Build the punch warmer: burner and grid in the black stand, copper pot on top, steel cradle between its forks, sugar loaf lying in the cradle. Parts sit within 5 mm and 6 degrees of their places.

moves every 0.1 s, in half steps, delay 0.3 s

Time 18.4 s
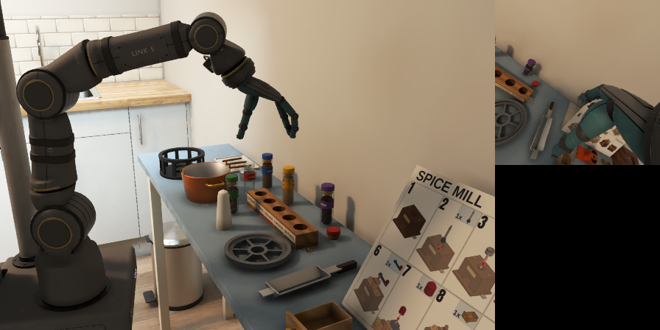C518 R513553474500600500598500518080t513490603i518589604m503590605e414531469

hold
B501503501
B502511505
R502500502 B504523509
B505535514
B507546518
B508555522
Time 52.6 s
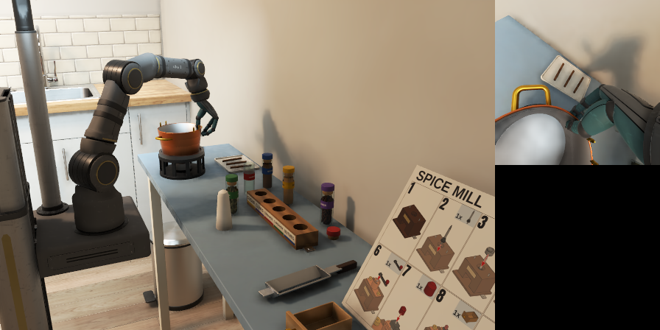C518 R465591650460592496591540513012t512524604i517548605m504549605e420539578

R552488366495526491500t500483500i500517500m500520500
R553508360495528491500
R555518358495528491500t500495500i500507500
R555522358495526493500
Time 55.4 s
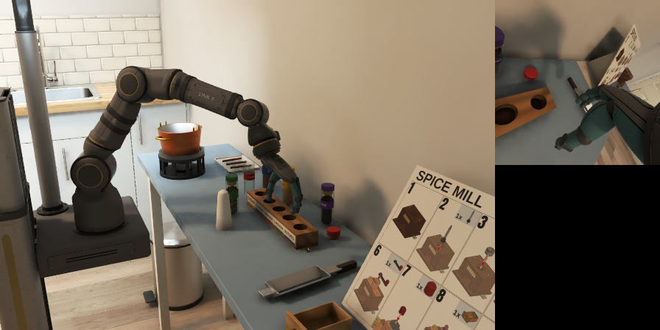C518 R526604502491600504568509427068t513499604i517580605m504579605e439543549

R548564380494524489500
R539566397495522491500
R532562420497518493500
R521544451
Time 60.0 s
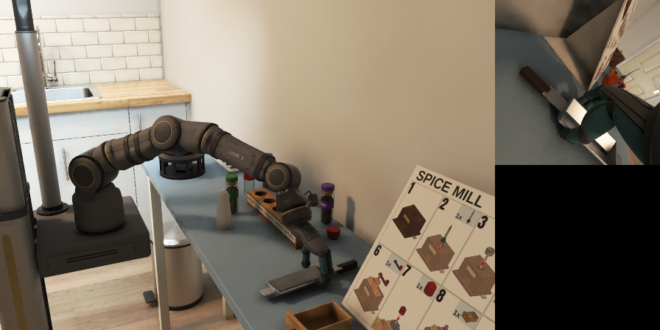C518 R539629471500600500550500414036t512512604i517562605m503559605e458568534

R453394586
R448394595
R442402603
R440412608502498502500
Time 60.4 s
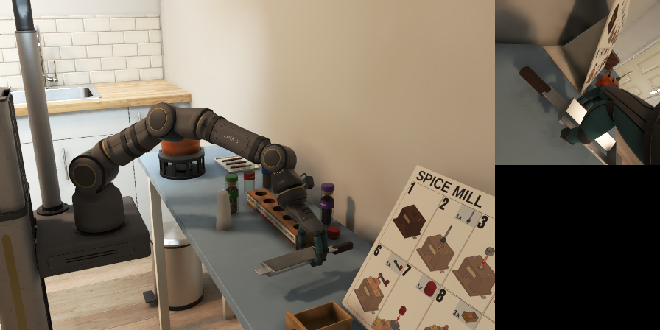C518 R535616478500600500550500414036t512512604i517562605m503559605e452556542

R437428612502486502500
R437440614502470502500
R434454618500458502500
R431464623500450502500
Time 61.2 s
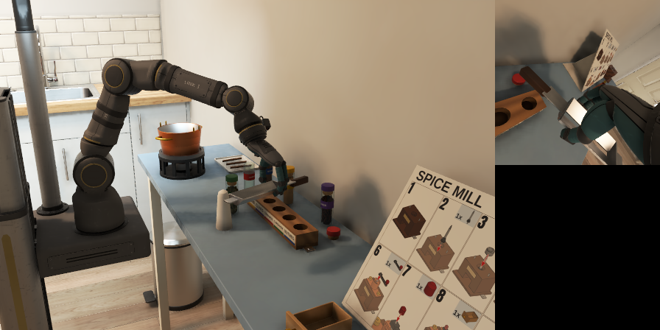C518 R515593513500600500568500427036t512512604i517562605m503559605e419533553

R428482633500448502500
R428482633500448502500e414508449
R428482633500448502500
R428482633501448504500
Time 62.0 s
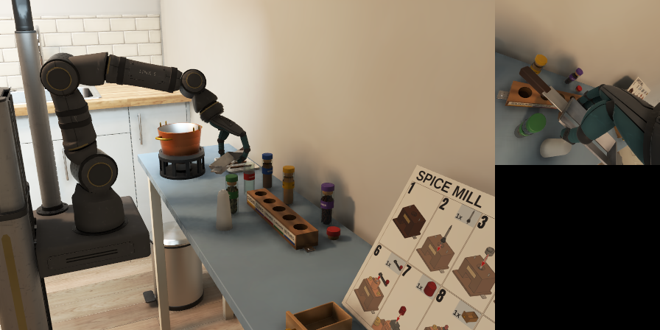C518 R491588555498600499597502476036t512512604i517562605m503559605e390533539

R428482633500448502500
R428482635501448504500e509504479
R428482633501448504500
R430482635501448504500t501511499i501494500
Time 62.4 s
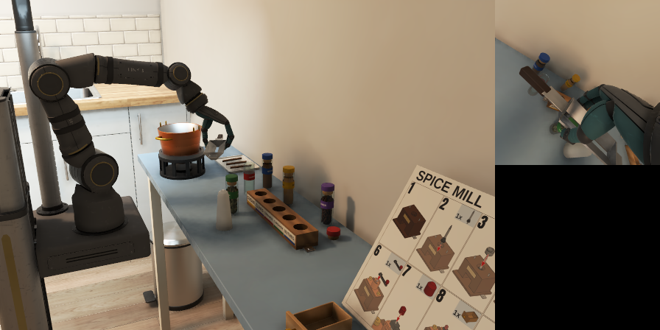C518 R480585576498600498600502504036t512512604i517562605m503559605e386535534

R428482635502448502500
R428482635500448502500
R428482633500448502500
R428482633500448502500
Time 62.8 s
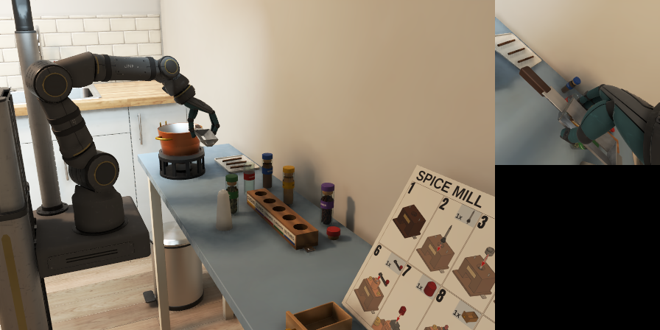C518 R468582597497600497595504532036t512512604i518562605m503559605e389534533

R428482633501448504500
R428482633501448504500
R433486628502448502500
R436490620502448502500
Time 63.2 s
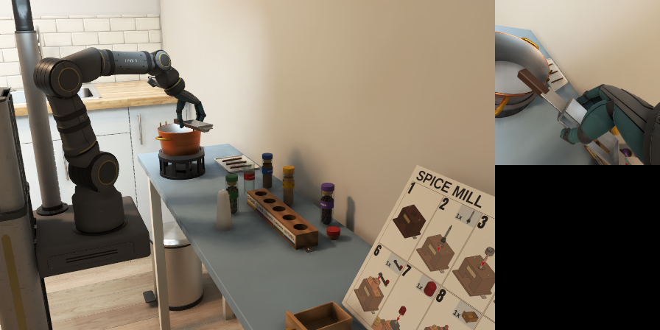C518 R456580618497600496582505557036t512512604i519563605m503559605e395532538

R441498611502454502500
R444506603502464502500
R452520590502478502500
R459528575502488500500
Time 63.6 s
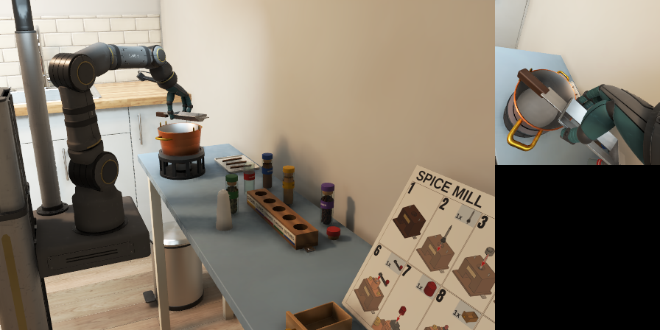C518 R445578638497600495563506578036t512512604i519563605m503559605e400531548

R475524549t502510499i499493499
hold
hold
hold
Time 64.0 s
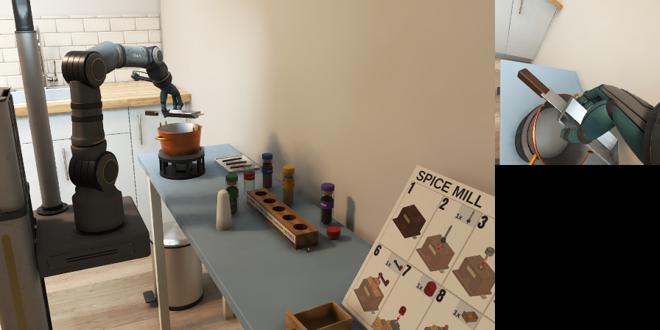C518 R437581652497600495552506585036t512512604i519563605m503559605e403531557

hold
hold
hold
R503498496
R505498497
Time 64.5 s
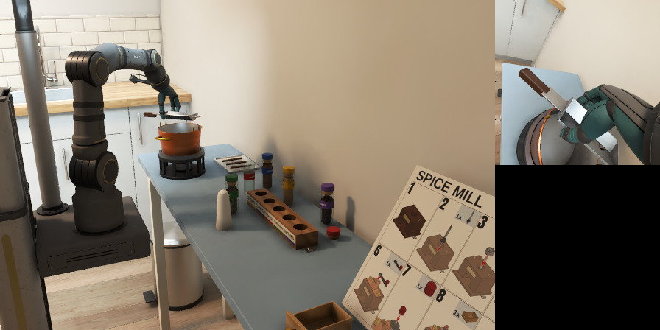C518 R436582654497600495552506585036t513512604i518562605m503559605e403531557

hold
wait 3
R502510498505500505500
R502522498511500510500
R502532498
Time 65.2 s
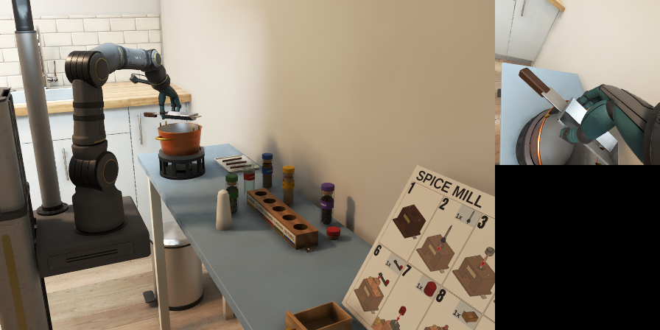C518 R436582654497600495552506585036t513512604i518562605m503559605e403531557

R502534498
R502532498
R502532498
R502528498
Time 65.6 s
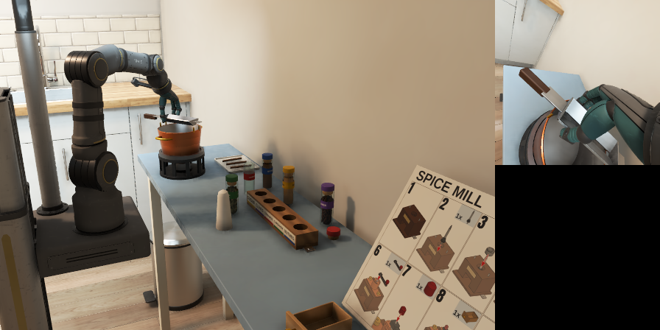C518 R436586654493600500552504586036t513512604i518562605m503559605e403531556

R502522498
R500514498
hold
hold
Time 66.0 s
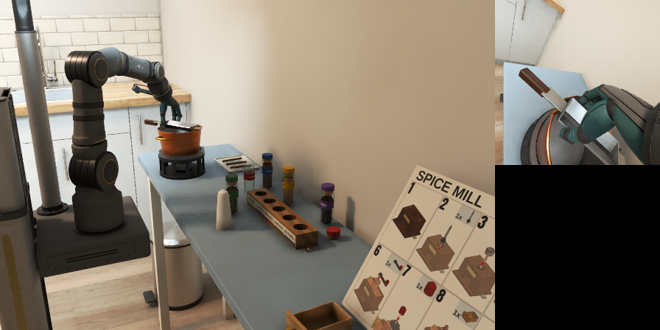C518 R436591654493600500552504586036t513512604i518562605m503559605e403531557

hold
Rt500508499i500495499m500498499
Rt500503500i500498500m500499500
Rt500499500i500501500m500501500
Rt500499500i500501500m500501500
Rt500498500i500502500m500502500
Rt500498500i500502500m500503500
Rt500495500i500506500m500507500
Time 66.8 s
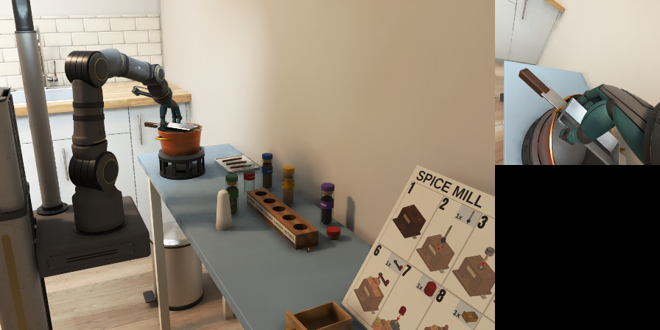C518 R436592654493600500552504586040t513510604i518565605m503560605e403531557

Rt500490500i500511500m500515500
Ri500511500m500515500
Rt500496500
Ri499503500
hold
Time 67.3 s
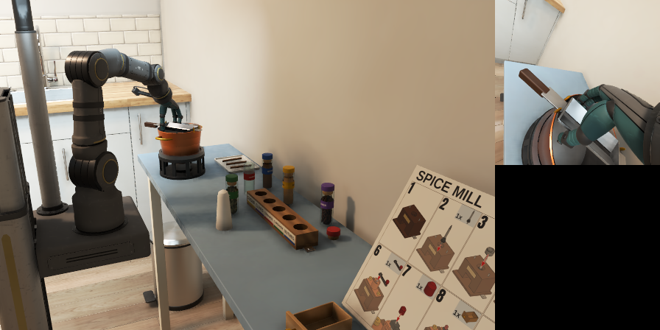C518 R436592654493600500552504586060t513502604i518575605m503573606e403531557

R502494498
R503470496
R505440491502500500500
R517420464505504505500
R532418434511510508500
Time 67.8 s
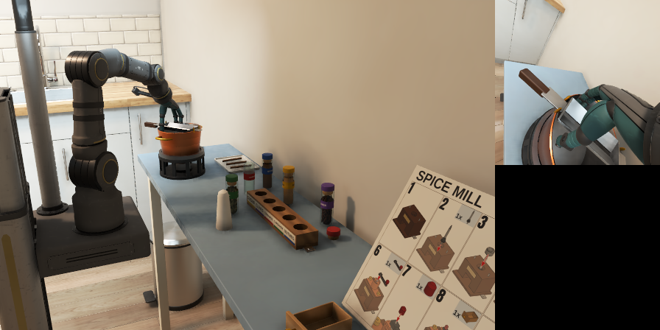C518 R436592654493600500552504586064t513501604i517578605m503578605e403531557

R545442401516516513500e476504414
R552470382520522517500e472510399
R557494371523524520500
R560508365523524520500
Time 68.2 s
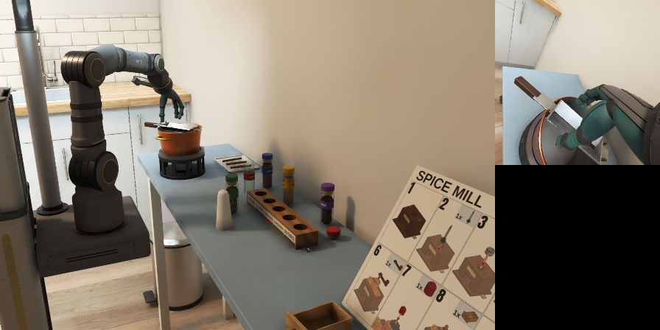C518 R439580648491599503554502584064t513501604i517578605m503578605e400531548

R560514363524522518500
R561516361522522517500
R561516361522522517500
R561516361520522517500
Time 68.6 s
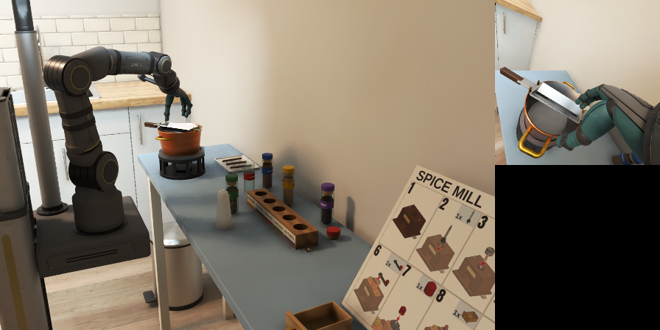C518 R447579628482597518564498577064t513501604i517578605m503578605e396534532

R560518363520522517500
R560518363520522517500e480536444
R558518363522522517500
R560518363522522517500
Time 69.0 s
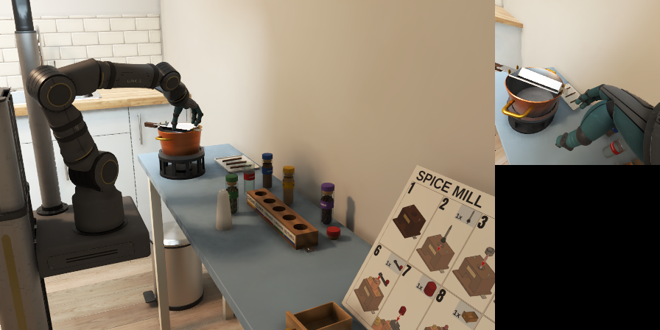C518 R457581607476591533573495568064t513501604i517578605m503578605e391540520

R560518363522522517500
R560518363520522517500
R561518361520522517500
R558522363520522517500
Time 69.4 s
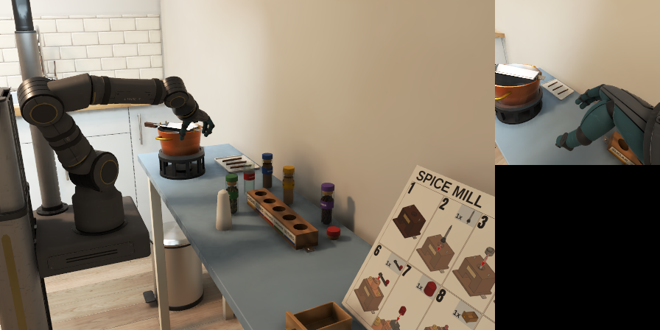C518 R466584585472584547582495558064t513501604i517578605m503578605e389545512

R558530365522522517500
R558538367522522517500e534530461
R557550371516518514500e543538456
R554560379
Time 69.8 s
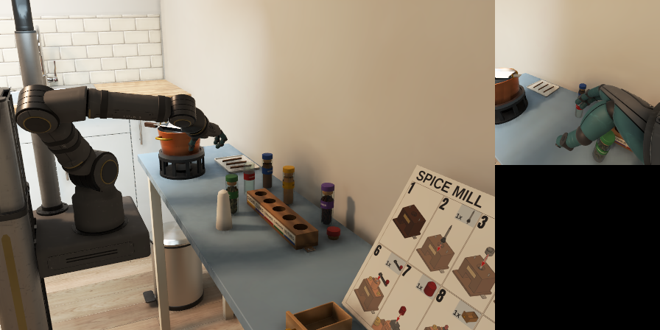C518 R476586564471574560588497547064t513501604i517578605m503578605e391548508

R545566399
R534560422
R521542453
R511522477
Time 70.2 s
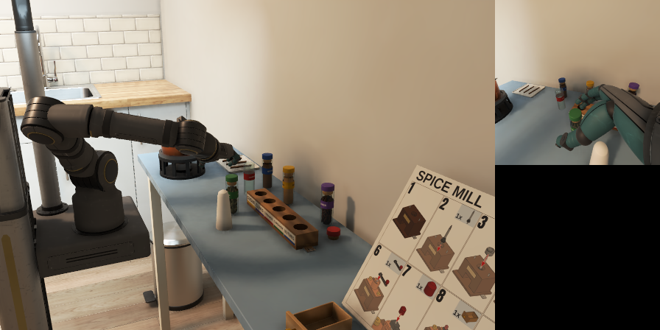C518 R485594543471566569592500539064t513501604i517578605m503578605e399555501

hold
R502502500
hold
hold
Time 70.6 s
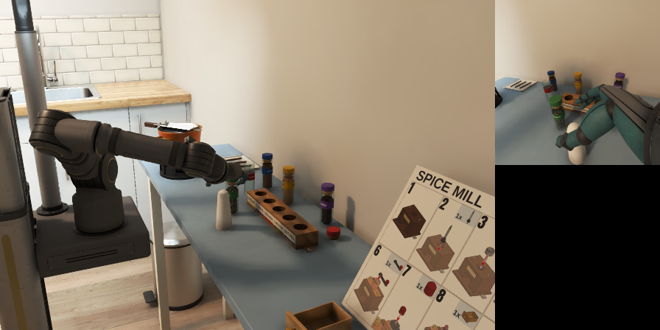C518 R488600535471566569592500538064t513501604i517578605m503578605e402558498

hold
hold
R502500502
R501500504
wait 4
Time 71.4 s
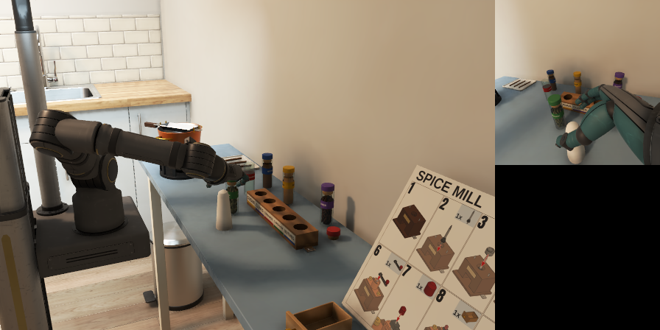C518 R488601536471567569592500538064t513501604i517578605m503578605e402558499

R500518500t500506500i500496500m500495500
R500540500
R500560500i500496500m500495500
R500570502t500505500i500496500m500495500
R500574502t500505500i500496500m500495500
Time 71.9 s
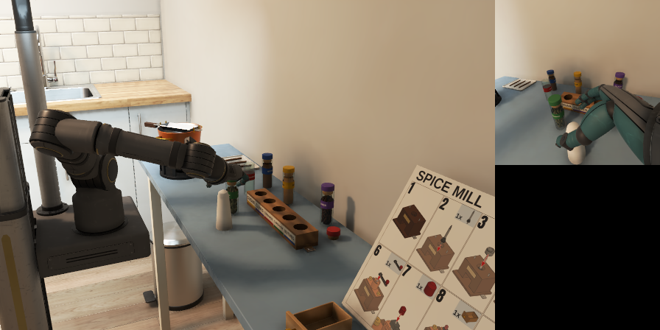C518 R488602536472567569592500538059t513504604i517576605m503575605e402559498

R500574502t500505500i500495500m500495500
R502562500t500505500i500495500m500495500
R502548500i500495500m500495500
R502528502t500504500i500495500m500495500
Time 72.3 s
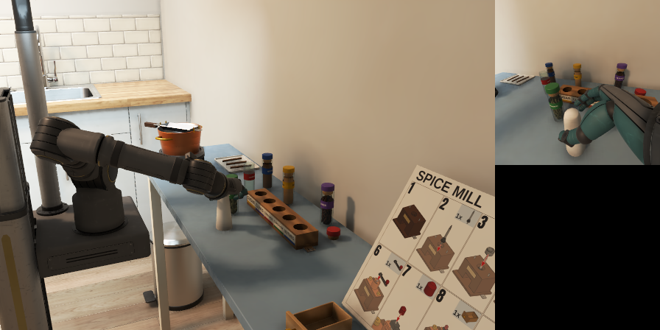C518 R488613536471566569592500538048t513510604i517571605m503569605e403563495

Rt499504500i500495500m500495500
Ri500495500m500495500
Rt499500500i500495500m500495500
Rt500499500i500495500m500500499
